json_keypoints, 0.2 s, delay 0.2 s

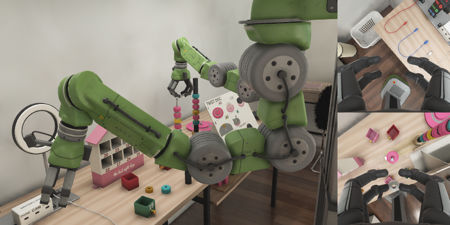R 562 -530 314, 7 -6 -100, -68 -74 0, 19, tips 18 -18 131, 18 17 131, -18 18 131, -18 -19 131. L 517 399 308, 29 19 -94, 54 -84 0, 52, tips 18 34 133, 18 -33 133, -18 -34 133, -18 34 133. Base. Camera 40 833 674, 38 -88 -29, -92 -39 -4
{"right": {"points": [552.8, -522.7, 433.7, 575.0, -515.9, 314.4, 548.6, -544.7, 314.2], "thumb": [18.4, -17.8, 130.8], "index": [18.4, 17.3, 130.6], "middle": [-18.4, 18.4, 131.0], "ring": [-18.4, -18.5, 130.9]}, "left": {"points": [482.3, 376.5, 421.1, 536.3, 368.7, 308.4, 497.4, 428.9, 308.3], "thumb": [18.4, 34.4, 133.2], "index": [18.4, -33.3, 132.7], "middle": [-18.4, -33.8, 133.0], "ring": [-18.4, 34.0, 133.3]}, "base": [0.0, 0.0, 0.000]}

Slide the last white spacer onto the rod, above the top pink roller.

{"right": {"points": [559.0, -529.6, 429.5, 581.7, -523.1, 310.3, 555.2, -552.1, 310.1], "thumb": [18.4, -17.5, 131.0], "index": [18.4, 17.9, 130.8], "middle": [-18.4, 13.3, 128.0], "ring": [-18.4, -13.7, 128.1]}, "left": {"points": [482.4, 376.4, 421.1, 536.4, 368.6, 308.3, 497.4, 428.9, 308.3], "thumb": [18.4, 34.3, 133.2], "index": [18.4, -33.2, 132.7], "middle": [-18.4, -33.6, 132.6], "ring": [-18.4, 34.6, 133.3]}, "base": [0.1, -0.1, 0.000]}
